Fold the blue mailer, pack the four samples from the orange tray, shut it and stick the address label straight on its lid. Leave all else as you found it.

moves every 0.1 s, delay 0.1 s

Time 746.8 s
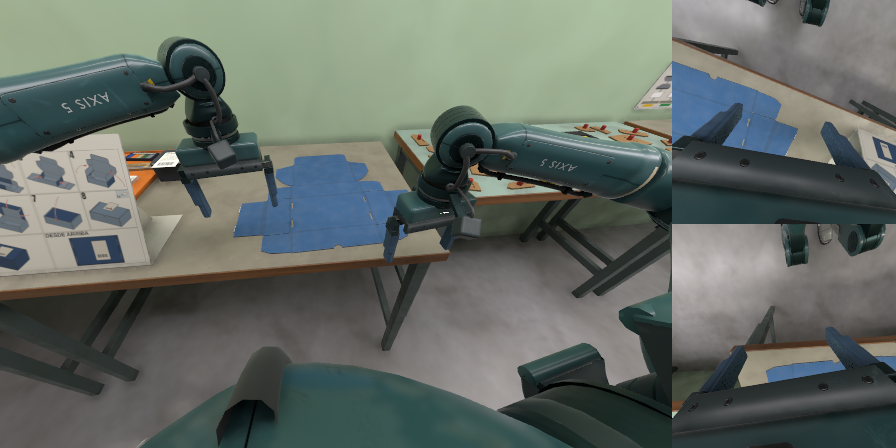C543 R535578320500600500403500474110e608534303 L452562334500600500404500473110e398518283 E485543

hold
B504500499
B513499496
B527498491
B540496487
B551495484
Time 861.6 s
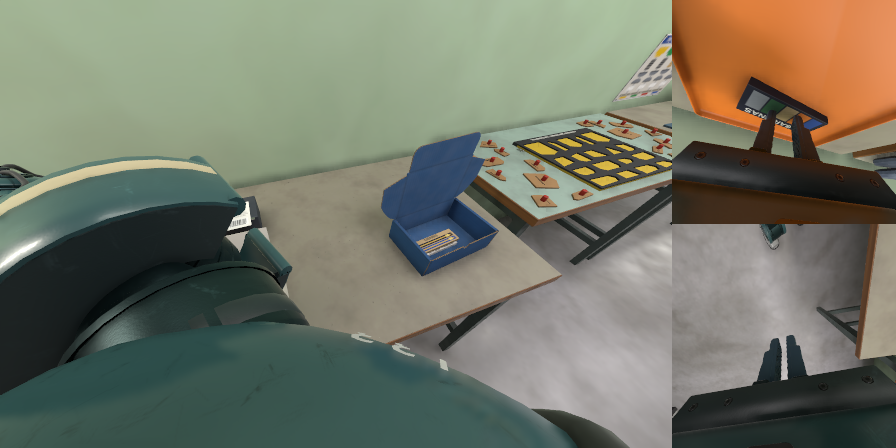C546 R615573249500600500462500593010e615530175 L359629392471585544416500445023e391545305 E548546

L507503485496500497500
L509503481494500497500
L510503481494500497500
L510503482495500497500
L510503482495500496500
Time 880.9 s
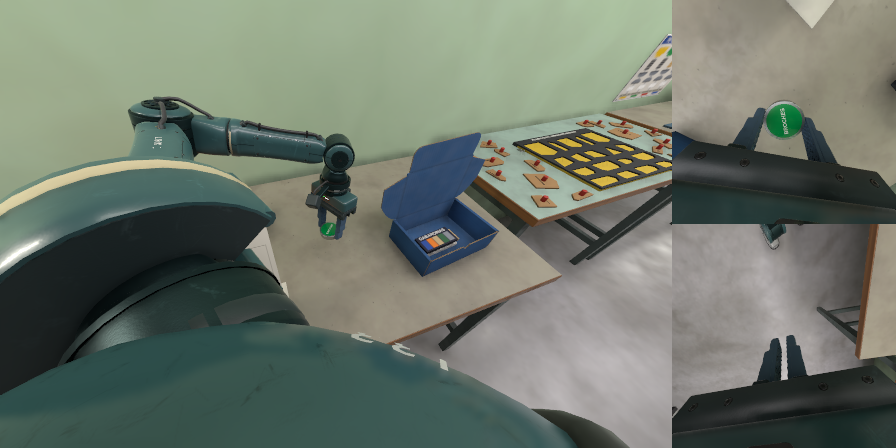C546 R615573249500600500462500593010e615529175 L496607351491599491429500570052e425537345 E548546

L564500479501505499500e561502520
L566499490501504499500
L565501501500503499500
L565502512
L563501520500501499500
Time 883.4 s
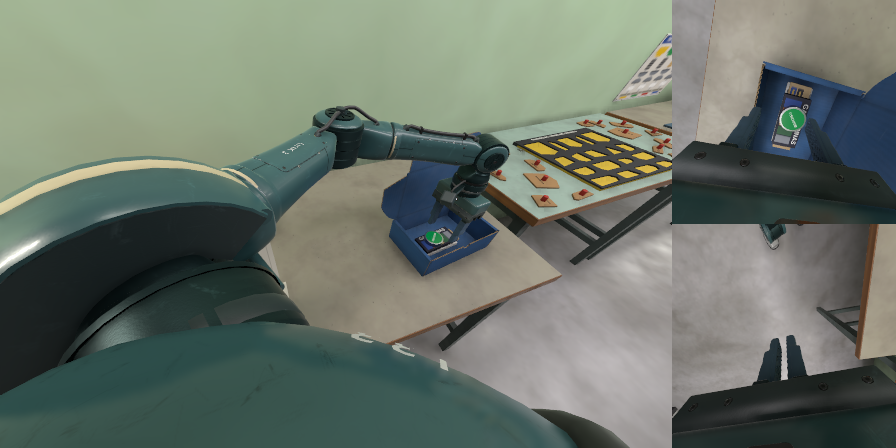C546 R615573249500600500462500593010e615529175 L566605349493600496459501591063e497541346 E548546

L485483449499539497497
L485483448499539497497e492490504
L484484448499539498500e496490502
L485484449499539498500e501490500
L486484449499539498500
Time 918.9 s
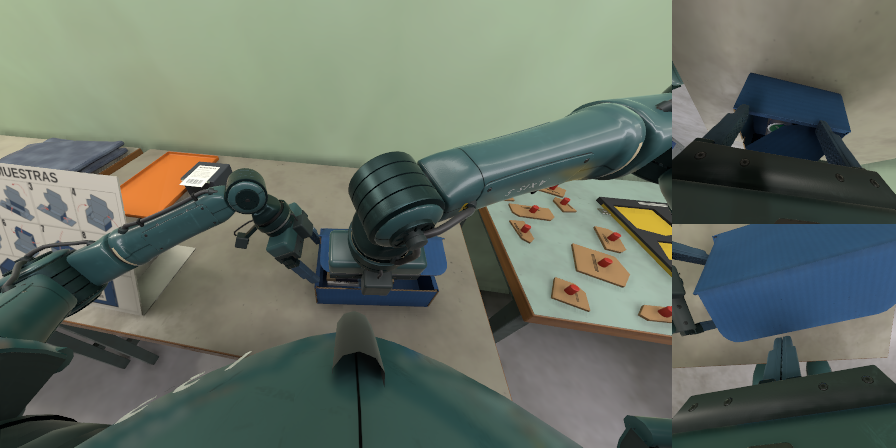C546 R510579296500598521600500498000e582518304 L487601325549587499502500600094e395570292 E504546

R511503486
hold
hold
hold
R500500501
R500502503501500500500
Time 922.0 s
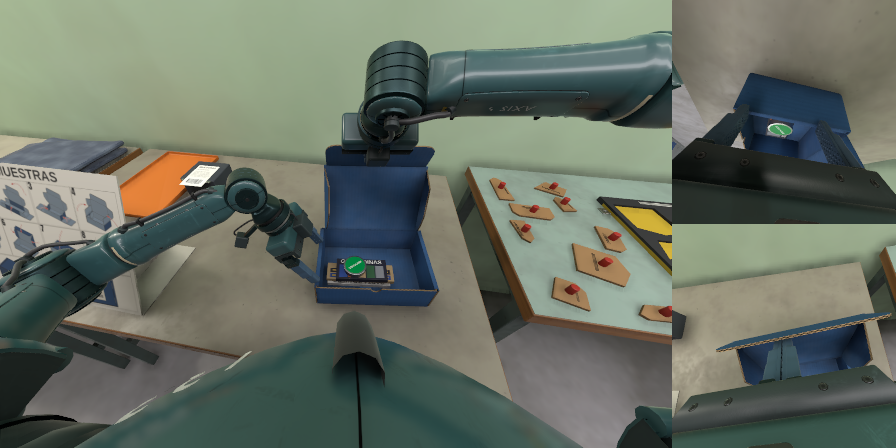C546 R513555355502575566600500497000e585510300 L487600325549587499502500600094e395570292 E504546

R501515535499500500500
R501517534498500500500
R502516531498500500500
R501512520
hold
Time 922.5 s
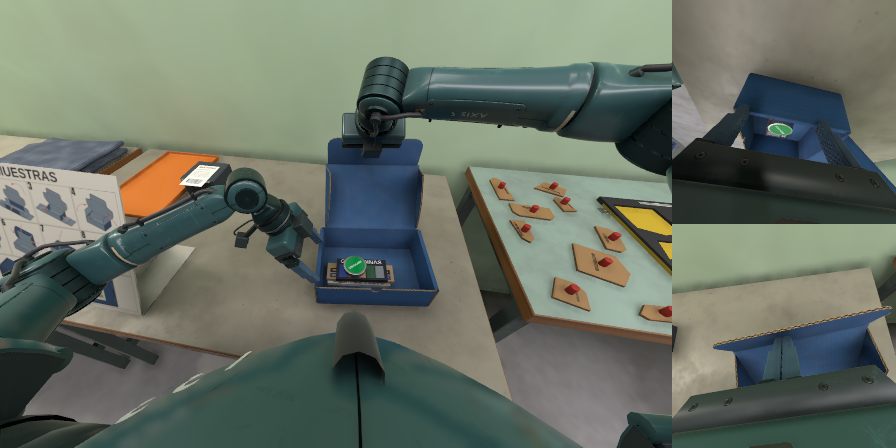C546 R514563373502577564600500497000e579517305 L487600325549587499502500600094e395570292 E504546

R500501502
hold
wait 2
R501501502
R501502503
hold
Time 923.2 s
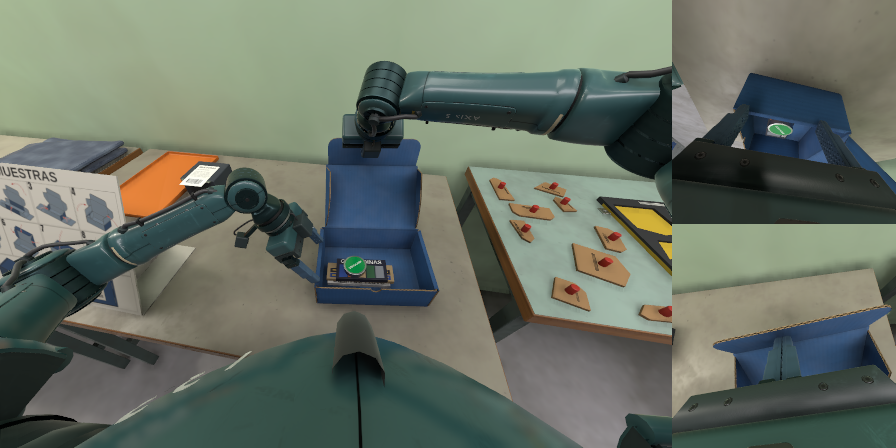C546 R514563374502576564600500497000e579517305 L487600325549587499502500600094e395570292 E504546

hold
hold
R500505506
R500507508
R500500496498500500500
R499490479496500500500e508488494
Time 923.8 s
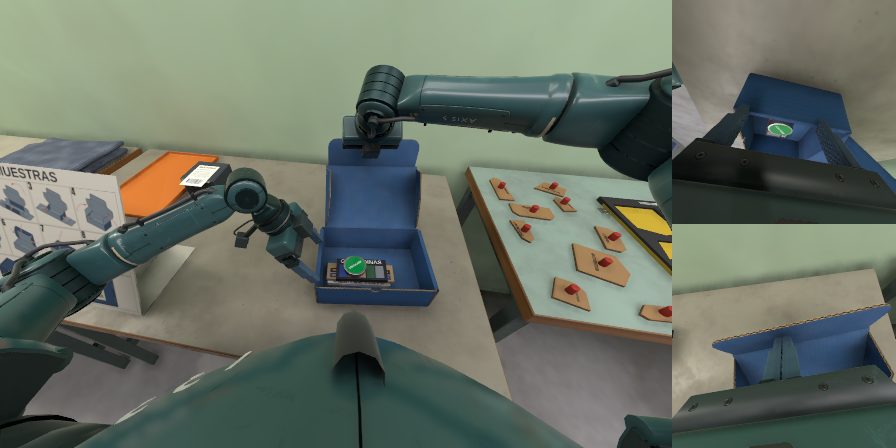C546 R514565376502577564600500497000e579518305 L487600325549587499502500600094e395570292 E504546

R499483469495500501500
R499484467495500501500
R499487466494500500500
R499490464492500500500
R499493463491499500500
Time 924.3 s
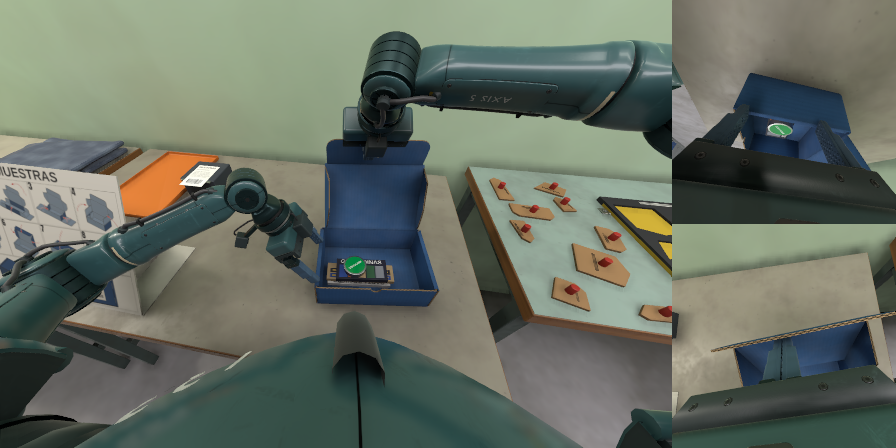C546 R514557359501582557600500497000e583512302 L487600325549587499502500600094e395570292 E504546

R499497462491498499500
R501502461491495498500
R501506462490492497500e507496495
R502510462489490496500e507497495
R503512462489490495500
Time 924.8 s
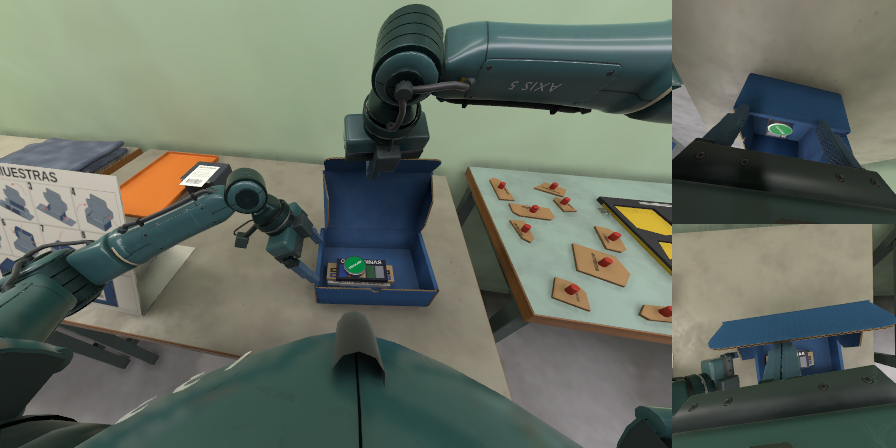C546 R514557339500590544600497506000e587509299 L487600325549587499502500600094e395570292 E504546

R503512462490490495500
R502511465491490496500
R502507478494493497500
hold
R500501500
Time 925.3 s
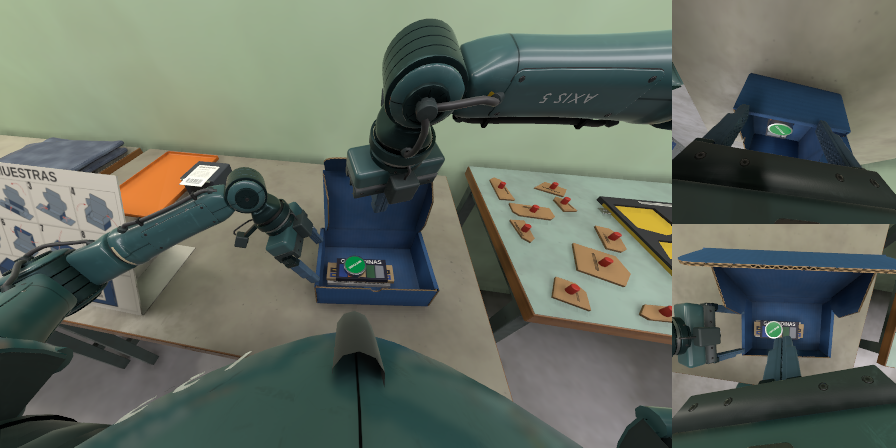C546 R515561323501595532597492522000e589509298 L487600325549587499502500600094e395570292 E504546

hold
R500503500499498500514
R502512496496488497500
R504522491494477494527
R505528489493471493500
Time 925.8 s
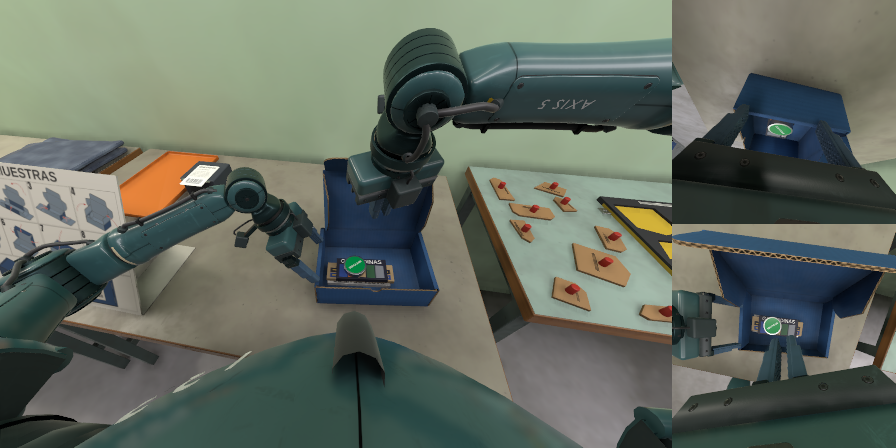C546 R516564321500596528594490533015e590510298 L487600325549587499502500600094e395570292 E504546

R505528490493470493523
R505528493493470494500
R505528496494469494519e505513501
R505528499494469495500
R505527502494469495519
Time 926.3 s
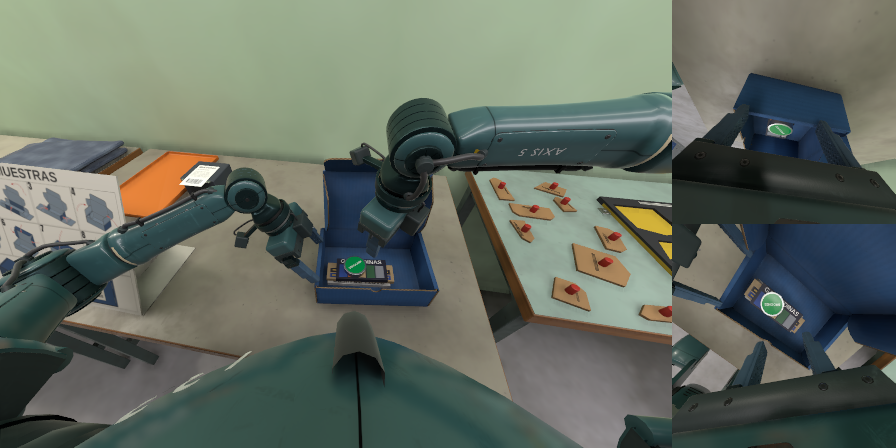C546 R518578317499599517561487578055e593519299 L487601325549587499502500600094e395570292 E504546

R505527506493469496500
R505527510493469496515
R505530512493471497500
R504532512494476498500
R503533512495486499500
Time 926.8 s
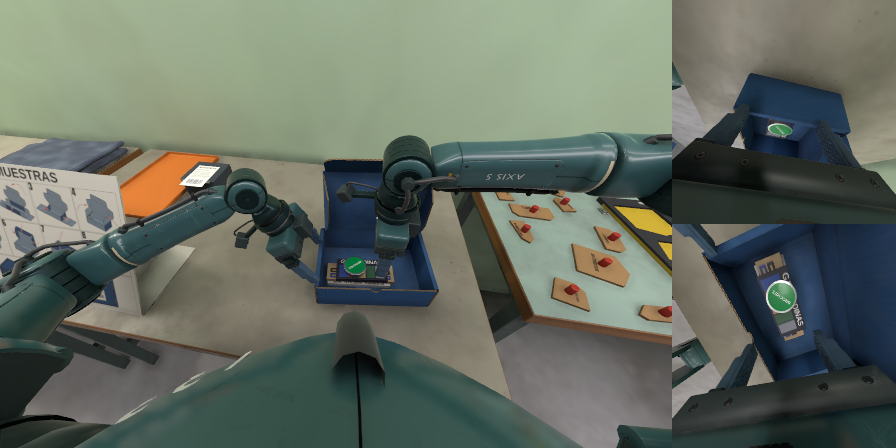C546 R520593320500600504511496599080e593528300 L487601325549587499502500600094e395570292 E504546

R502531511496494500500
R501520507
hold
hold
hold
hold
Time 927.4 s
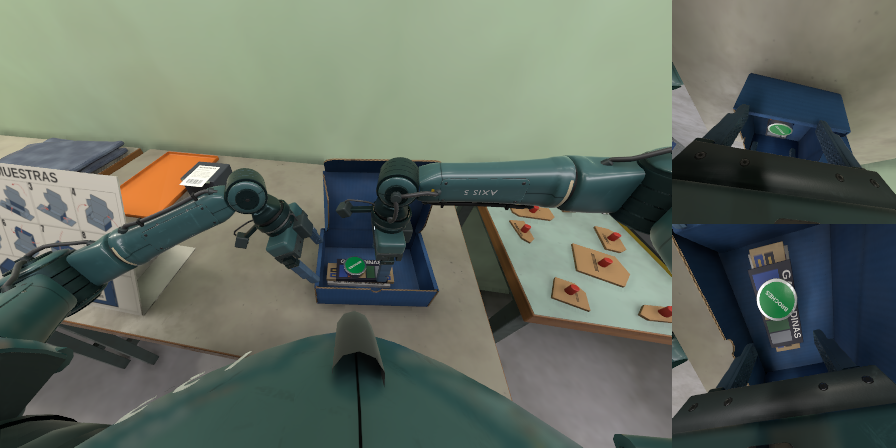C546 R521603323500600500502500600080e591534302 L487601325549587499502500600094e395570292 E504546

R500513502500500500497
R500526502500500500496
R500531502
R500527502
R501523501
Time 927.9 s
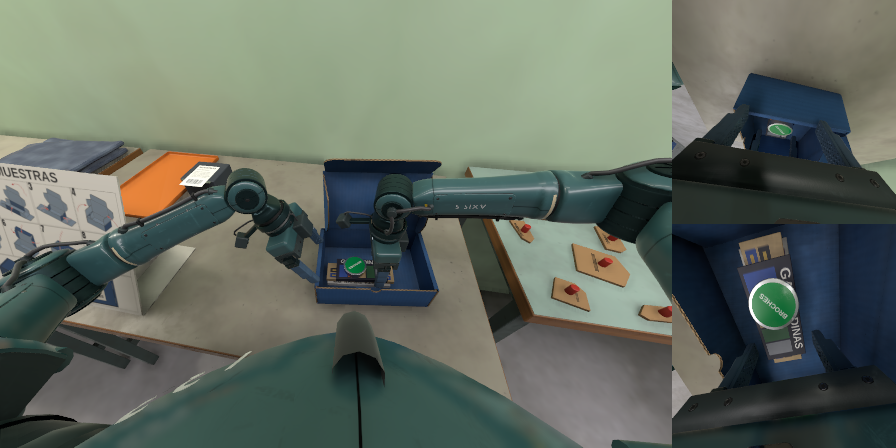C546 R521612324500600500503500600076e590538302 L487601325549587499502500600094e395570292 E504546

R500519500500500500487e497506501
R500511501
R500505501
hold
R500501501500500500488
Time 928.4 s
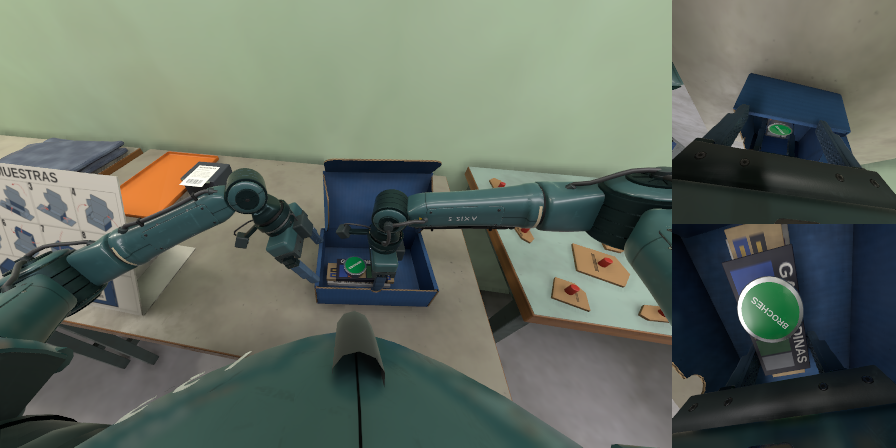C546 R521618324500600500503500600063e589542302 L487601325549587499502500600094e395570292 E504546

hold
hold
hold
R500500501500500500493
hold
R501501501499500500504
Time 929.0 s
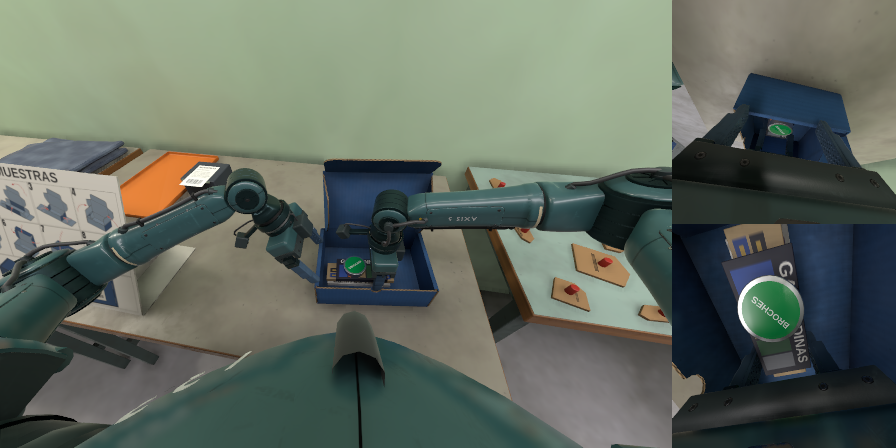C546 R521618324500600500503500600056e589542302 L487601325549587499502500600094e395570292 E504546

R503501501
R506500501
R508500500
R509500501
R508501501
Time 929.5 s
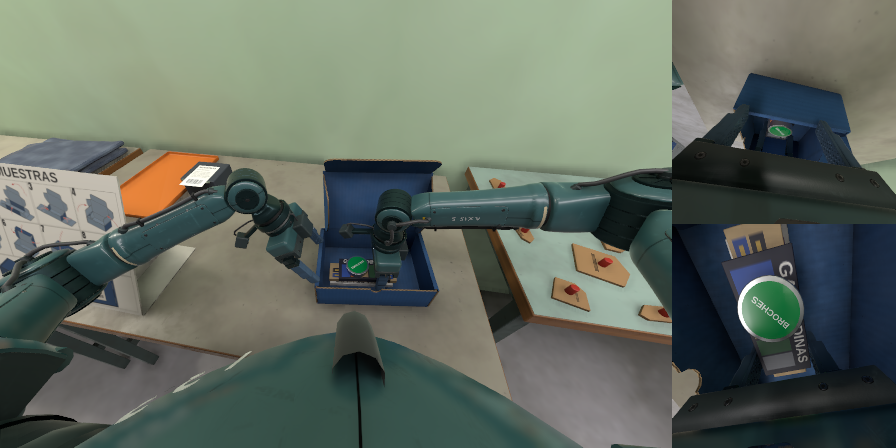C546 R523618324500600500503500600056e591541301 L487601325549587499502500600094e395570292 E504546

R508501501
R508500500
R508500500500500500514
hold
hold
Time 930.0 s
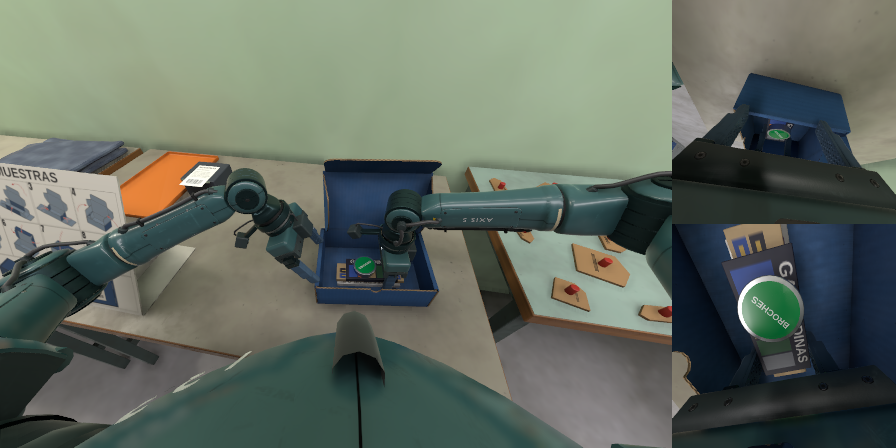C546 R527618324500600500503500600057e594541299 L487601325549587499502500600094e395570292 E504546

R500501501
R501498501
R501482501
R500465501
R499455501
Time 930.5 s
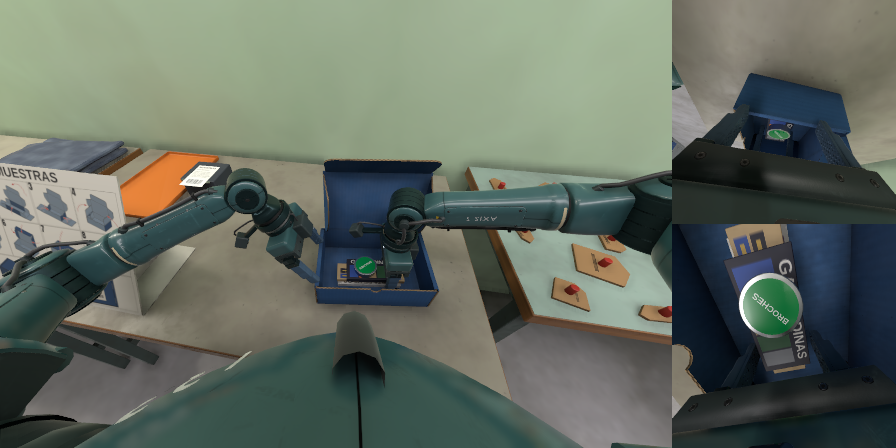C546 R527613324500600500502500600070e596537299 L487601325549587499502500600094e395570292 E504546

R499455500500502500492
R497455497501509501500
R495456494503518501483e504476496
R493459490504528502500e502475496
R491463487505534502482e500477497
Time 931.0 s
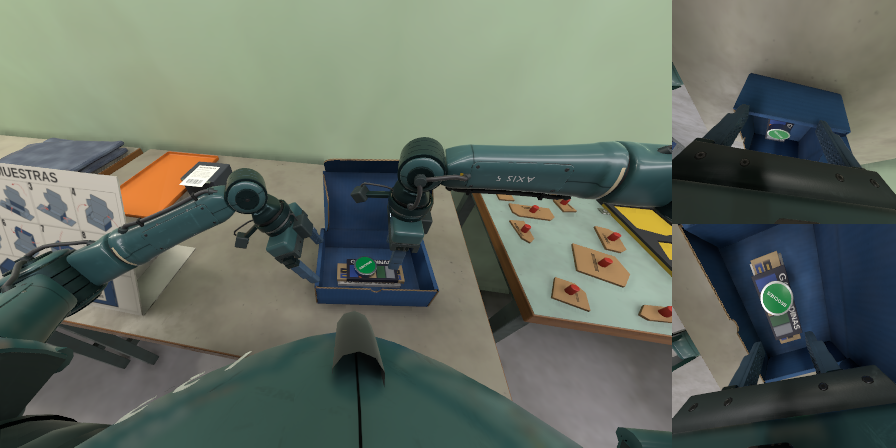C546 R526589322499600504520497598049e598525297 L487600325549587499502500600094e395570292 E504546

R490465488505536503500e497478498
R489464491505537503483e494477499
R488461496505537504500e490473499
R486459501504537504485e487473500
R485456507504536505500
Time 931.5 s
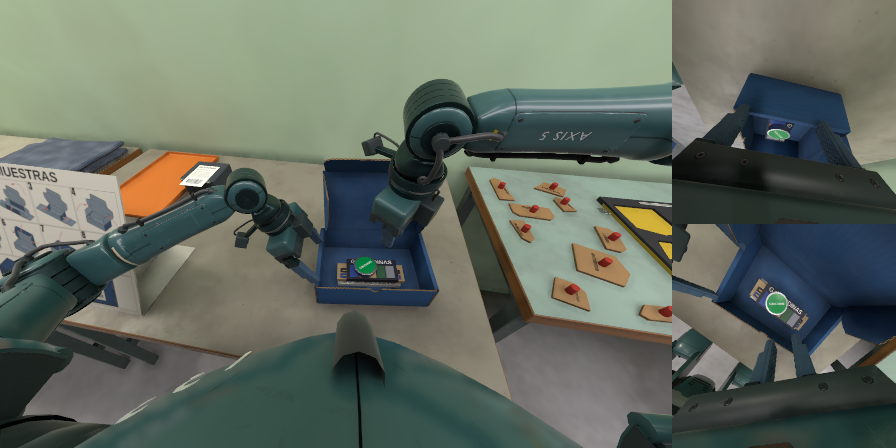C546 R521572317499599513571491570023e596515296 L487600325549587499502500600094e395570292 E504546

R484453514503536506486
R484455520503534506500
R484458526503530505500
R486467534502523504500
R489477542501516503500
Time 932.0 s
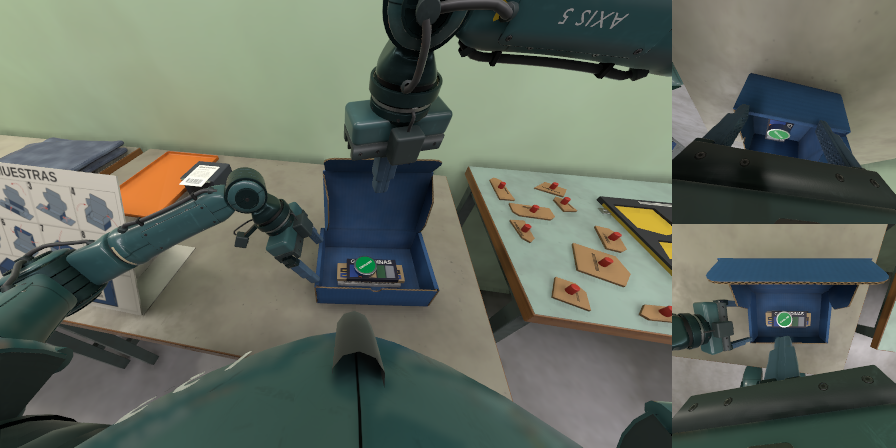C546 R513548324500598520599497515000e586502297 L487600325549587499502500600094e395570292 E504546

R493491545500510502500
R495502543500505501500
R498514536501502501500
R500520527
R501516516
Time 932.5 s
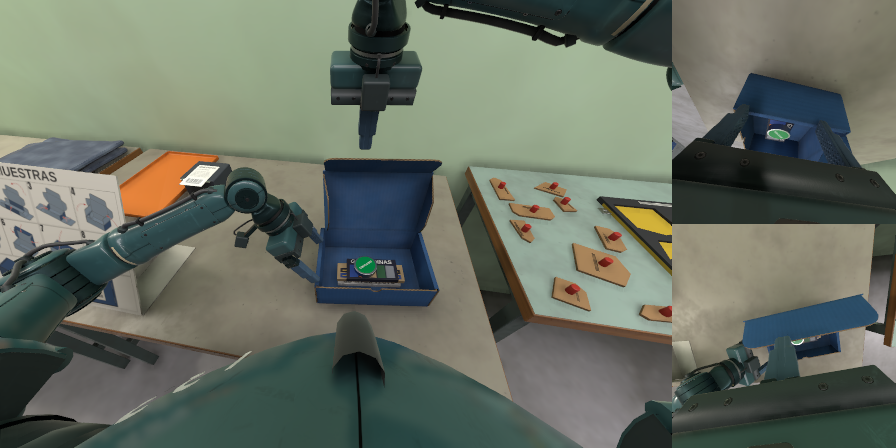C546 R509544344500598520600500497000e575502301 L487600325549587499502500600094e395570292 E504546

hold
hold
hold
hold
R500507494
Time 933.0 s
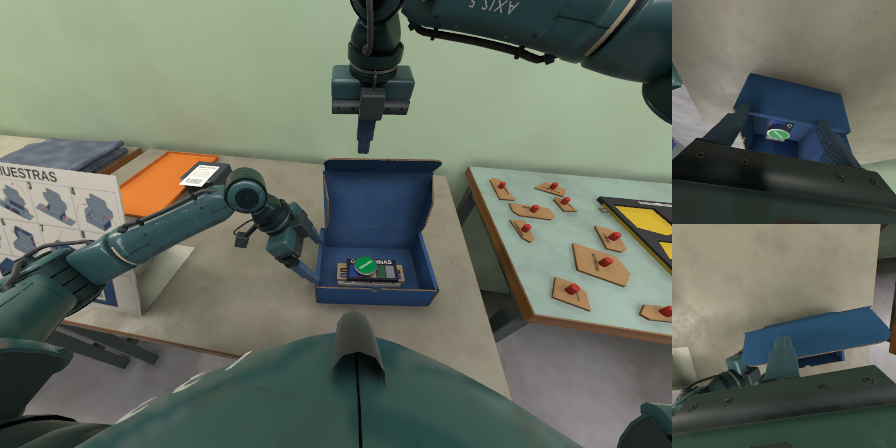C546 R509547348500598521600500497000e575504302 L487600325549587499502500600094e395570292 E504546

R499513485
R499516474
R499516467e512498495
R499517465
R499520465
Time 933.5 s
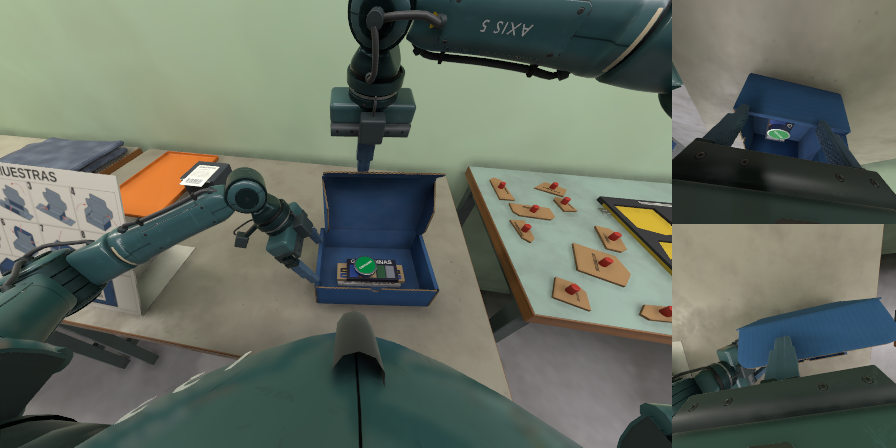C546 R509553338500598521600500497000e579505301 L487600325549587499502500600094e395570292 E504546

R499523466
R499525467 L500512499
R499526471
R499529472
R499530475
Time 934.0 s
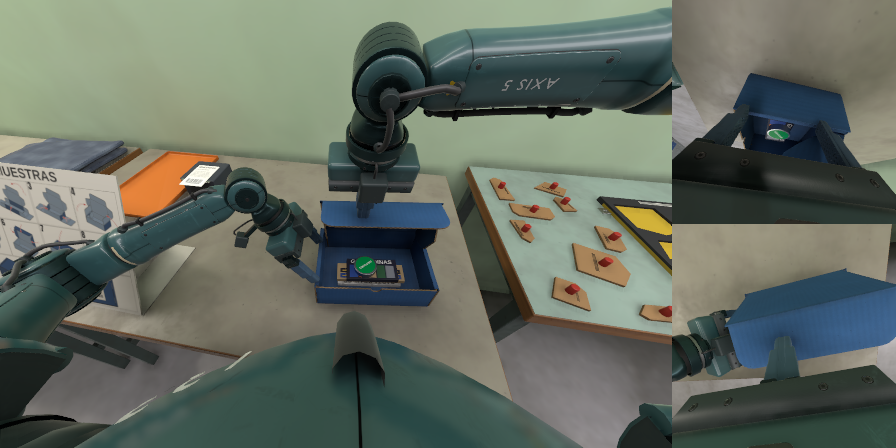C546 R508566318500598521600501497000e583507300 L487600325549587499502500600094e395570292 E504546

R499530478
R499529483
R499529488
R499529494
R500528498
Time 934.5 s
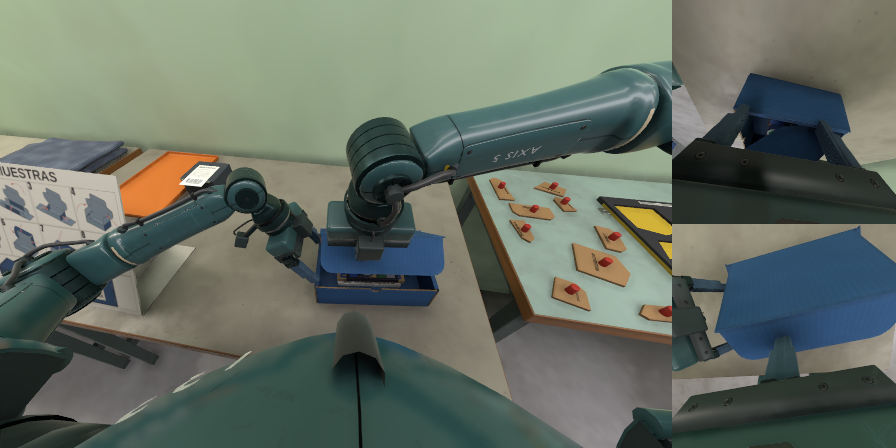C546 R508579309500598521600500497000e582512302 L487600325549587499502500600094e395570292 E504546

R500525502e496509504
R500521505
R500512505
hold
hold
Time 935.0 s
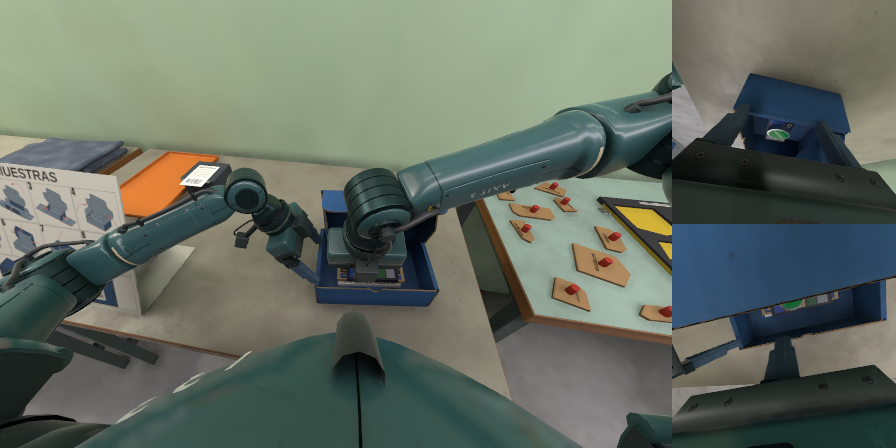C546 R508590308500598521600501497000e580517304 L487600325549587499502500600094e395570292 E504546

hold
hold
hold
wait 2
R506486487498488497511
R511471474496476495526
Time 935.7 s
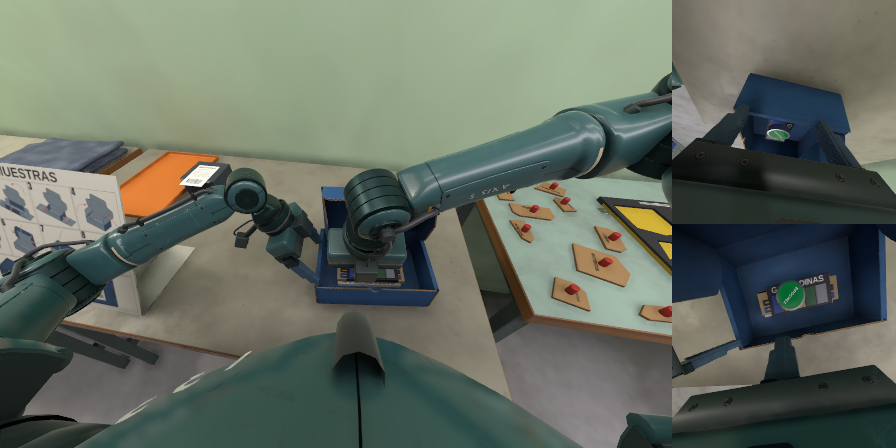C546 R508590308500598521600500498000e580517304 L487600325549587499502500600094e395570292 E504546

R512463476495470495500
R511465488494469496532
R509467497494468496500
R508468501494469496529
R507469504494470497500
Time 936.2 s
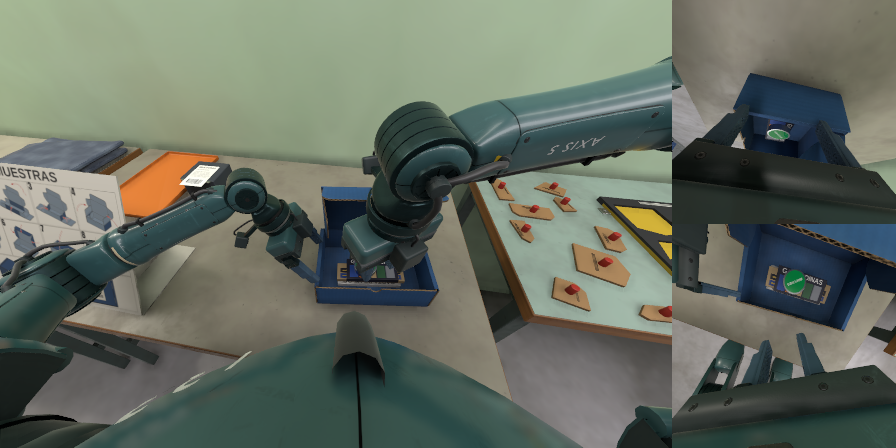C546 R514572300499599512586494551040e588510299 L487600325549587499502500600094e395570292 E504546

R507469506495470498526
R506470509495470498500
R506470512495471498522
R506472515495472499500
R506472518495473499520
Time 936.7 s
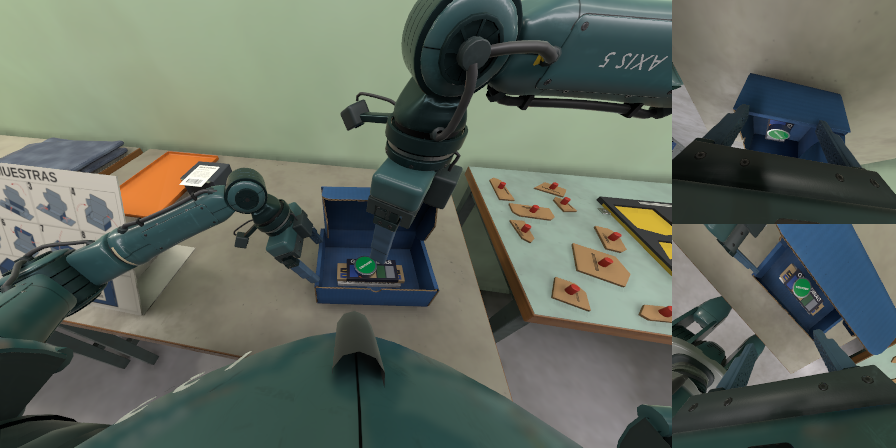C546 R517554305499600502544499590085e592508296 L487600325549587499502500600094e395570292 E504546

R505474523494474500500
R505476529494475500517e490496504
R504482539494479501500e487488502
R503488544494484501500e484483501
R502495532496491500500e487488501
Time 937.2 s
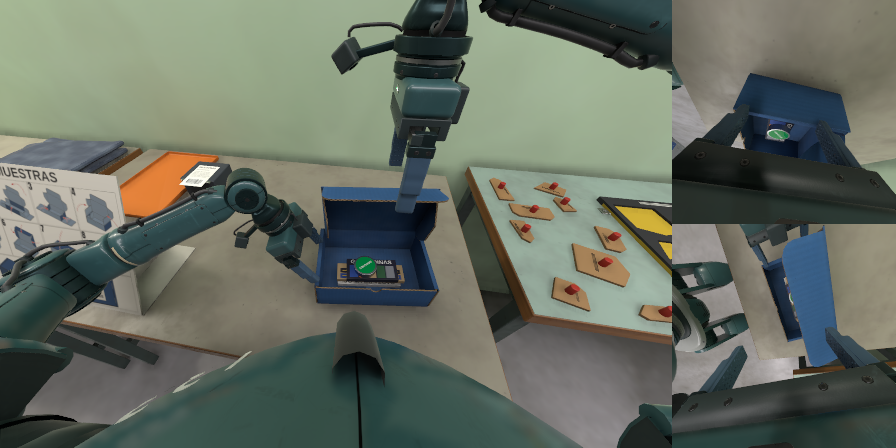C546 R519543319499600491508509599110e589506297 L487600325549587499502500600094e395570292 E504546

hold
hold
R500501501501500500500
R500504504
R501517515
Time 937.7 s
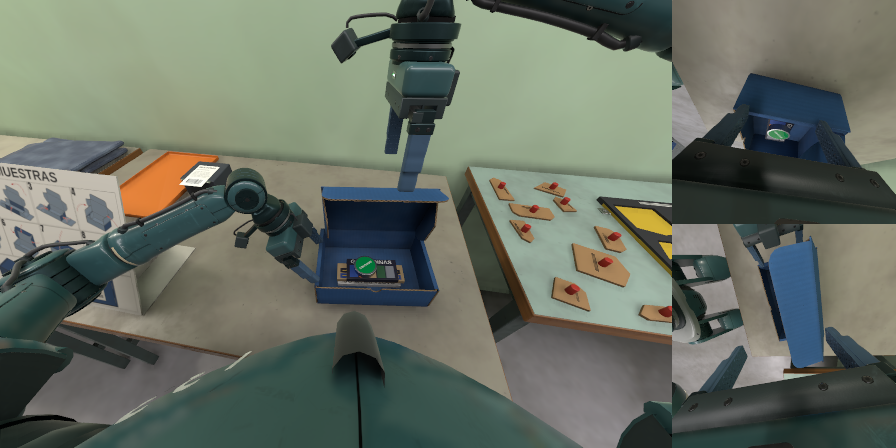C546 R520542324500599489502511599110e585503297 L487600325549587499502500600094e395570292 E504546

R501532526498500500500
R501540523
R500540512498500500500
R501537501
R500535496
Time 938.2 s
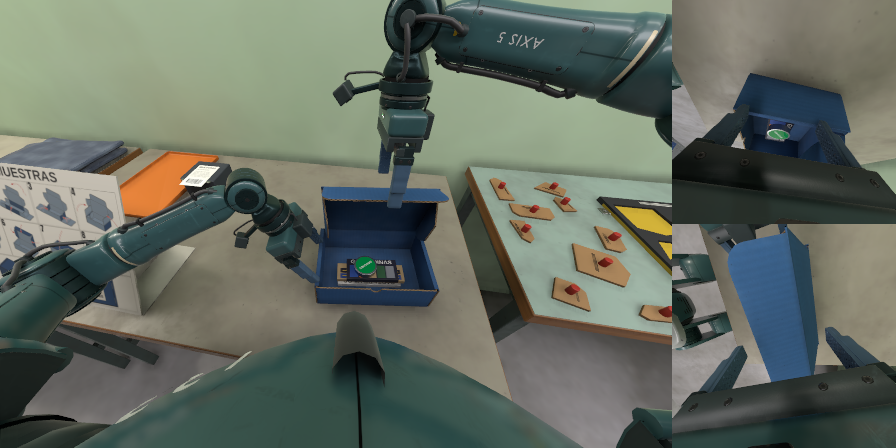C546 R520559332500599487502513599110e584511301 L487600325549587499502500600094e395570292 E504546

R500528491
R499520486499500500500
R500514478496500500500
R499513472492500501492e506504498
R499517471490500501500
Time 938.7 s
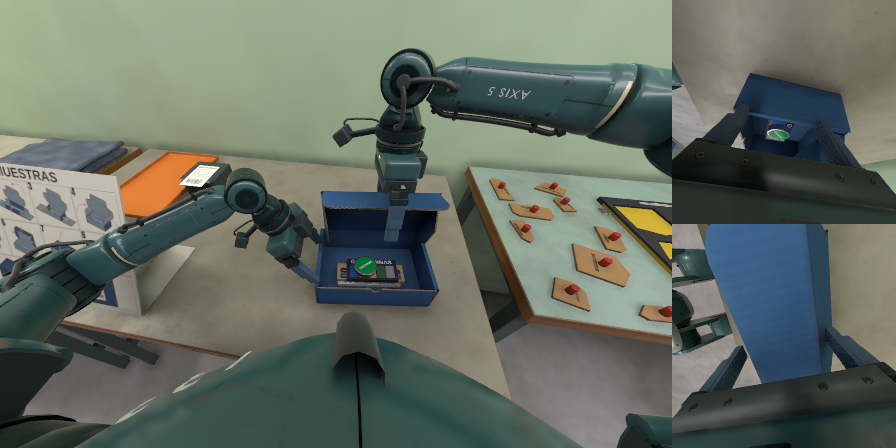C546 R520570324500599483502517599110e587517301 L487600325549587499502500600094e395570292 E504546

R499520475490500500478
R500517487493500500500
R500513499496500500490
R500514502496500500490
R501516504495500500490
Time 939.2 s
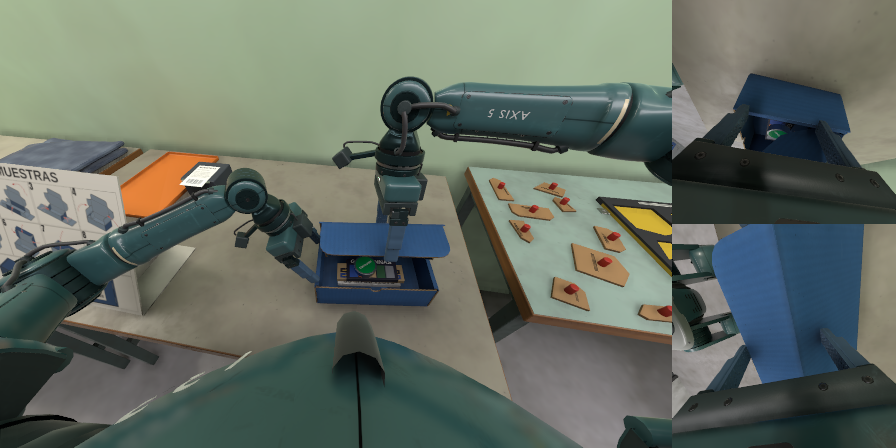C546 R519575317499598478502522597097e589519302 L487601326548587499502500600094e395570293 E504546

R501519503499500500500
R500521500503500500500
R501522499507500499500
R501522500509500499490
R501522501511500499490
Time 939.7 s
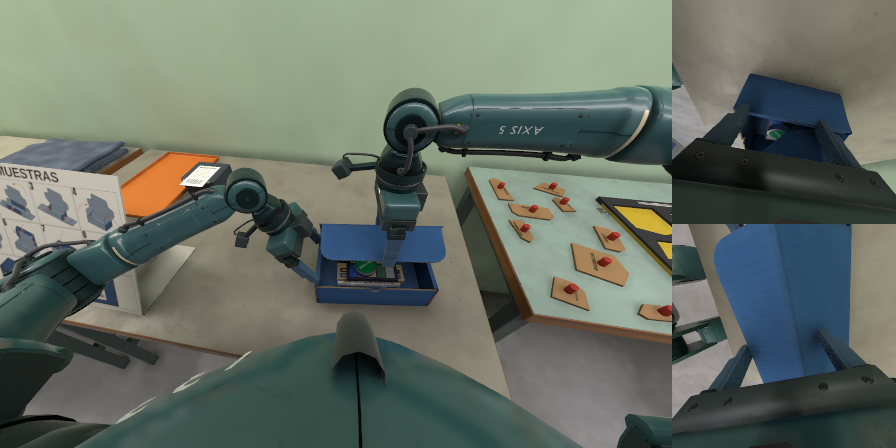C546 R519579318500600501502499600091e592518300 L487600326548587499502500600094e395570293 E504546

R501522501511500499490
R501521501510500499490
R501521500510500499490
R501520500511500499490
R501520500510500499490
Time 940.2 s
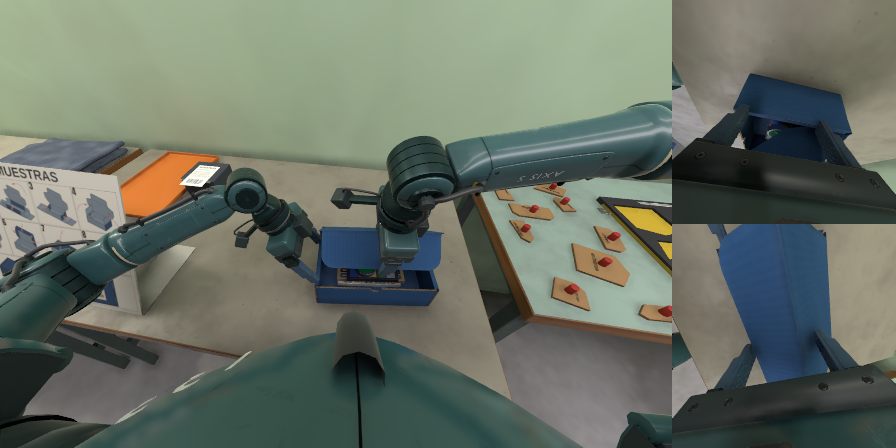C546 R519584318500595531502469595081e593517299 L487600325549587499502500600094e395570293 E504546

R500516500503500499490e495503504
R500513500497500499490
R500511500493500499490
R501506503494500500477
hold
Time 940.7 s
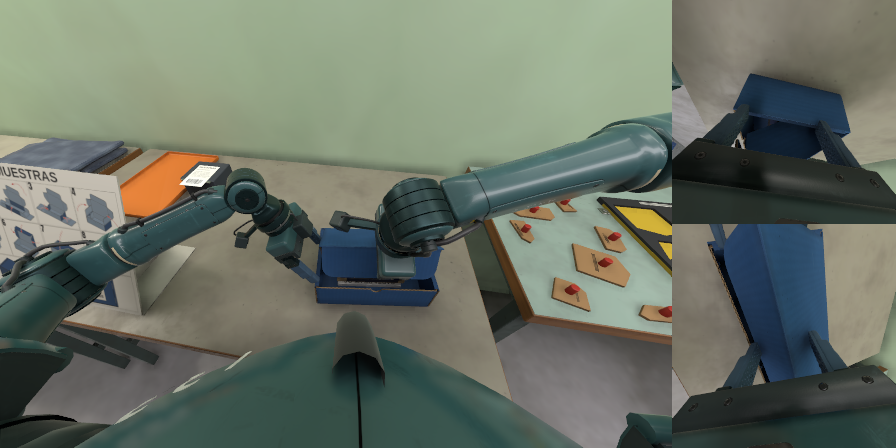C546 R519588317501592538502462592059e591518299 L487601325549587499502500600093e395570292 E504546

hold
hold
hold
R500501501500500500500 L500501501500500500500
R500501501500500500496
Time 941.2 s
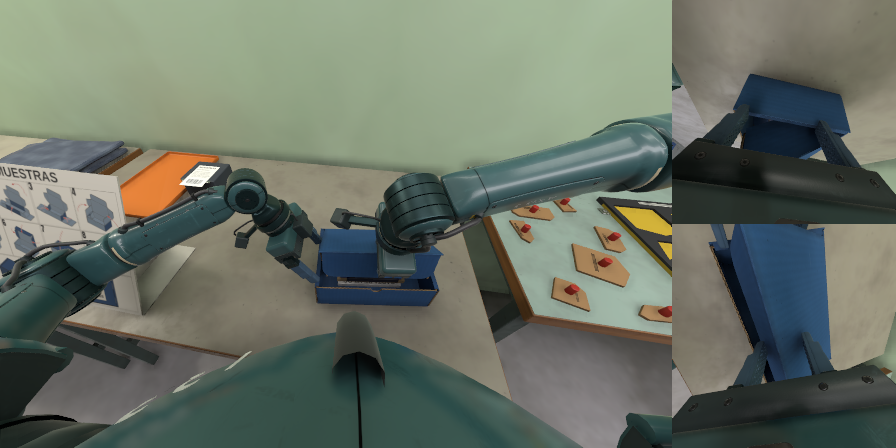C546 R519588317500593537502463593049e592518299 L487601325548587499502500600093e395570292 E504546

hold
hold
hold
R500508500506500499500
R500514498512500499500
R500517497514500499500
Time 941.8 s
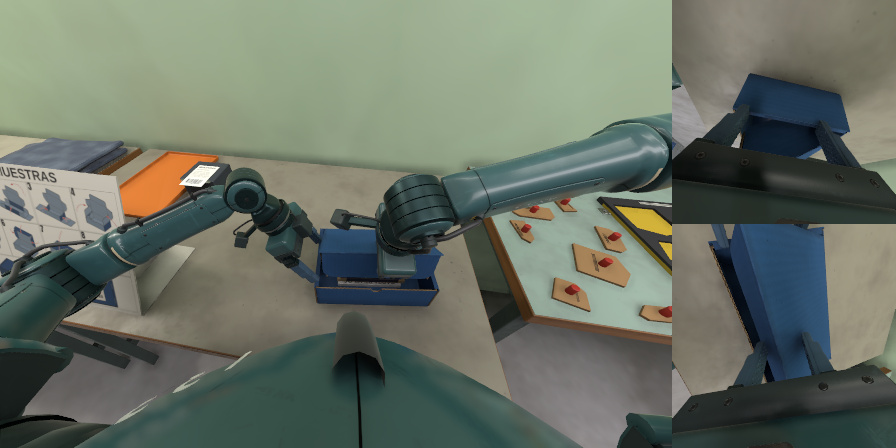C546 R519589316501592539502461592049e591518299 L487600325549587499502500600093e395570292 E504546

R499516498513500499500
R499511499508500500500
hold
hold
hold
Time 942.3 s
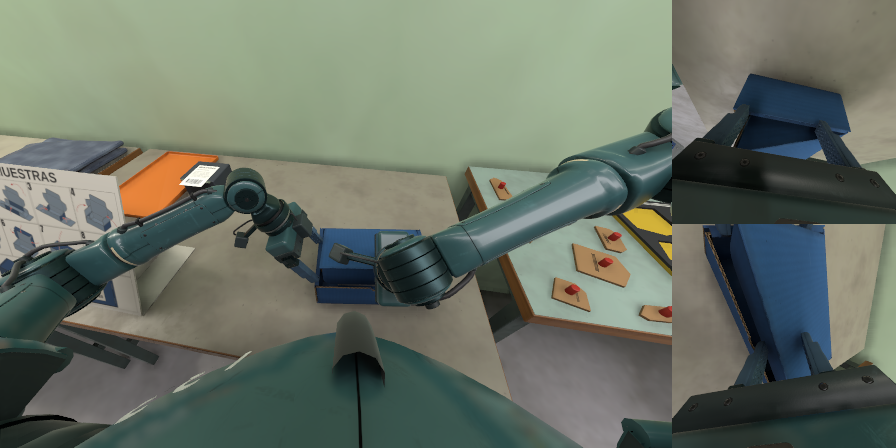C546 R519595315501584555502445584048e587523303 L487600325549587499502499600093e395570292 E504546

R499501498492500500509
R499500495484500500518
R499499495481500501500
R499500493480500501512
R499501492480500501500
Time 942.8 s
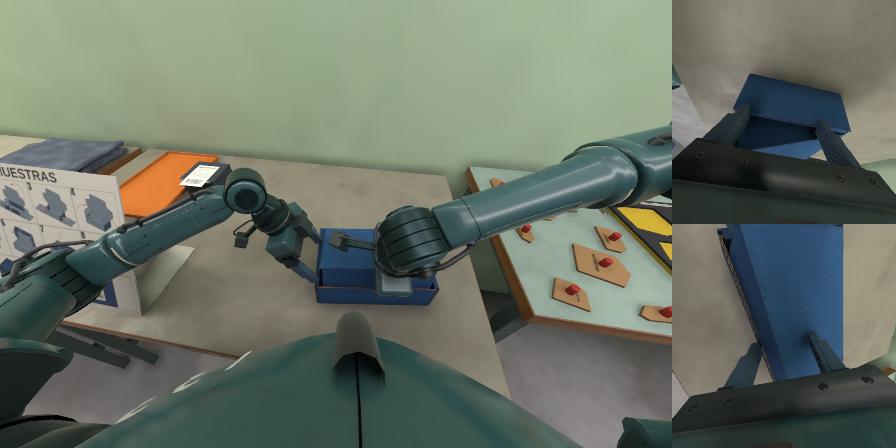C546 R519595312501594533502467594074e590522301 L487600325549587500502499600093e395570292 E504546

R499502493482500501500e503500498
R499507493487500501500
R500511495493500500500
R500515496
R500516498
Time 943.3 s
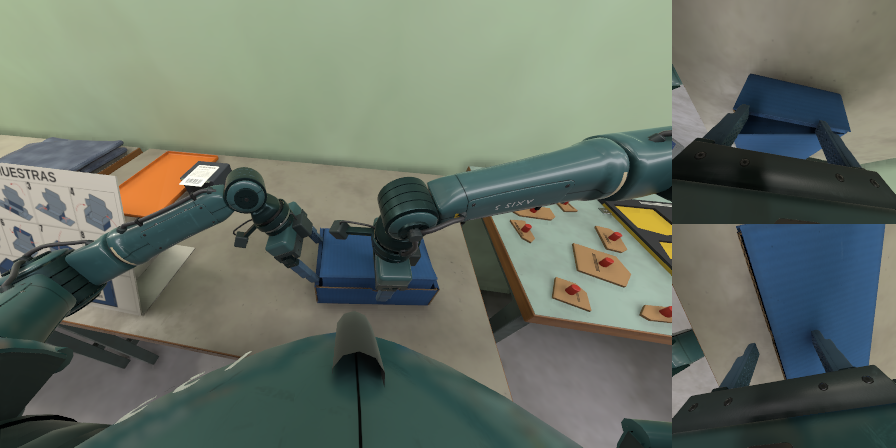C546 R519597309501599514502486599074e591523300 L487600325549587499502499600093e395570292 E504546

R500516498
R500514499
R501509499
hold
hold
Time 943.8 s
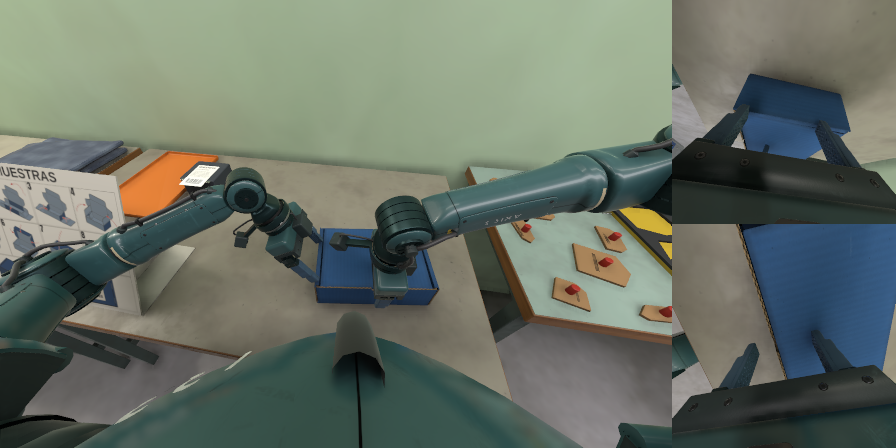C546 R519603309500599515503485599074e590527301 L487600325549587500502499600093e395570292 E504546

R501490500501498502493 L498489500
R502477501503495503485 L495477499500500501491
R503469505506493505500 L490470496500500501500
R503471510508491506489 L487473491500501502484
R504476519510489508500 L485478487500501503500
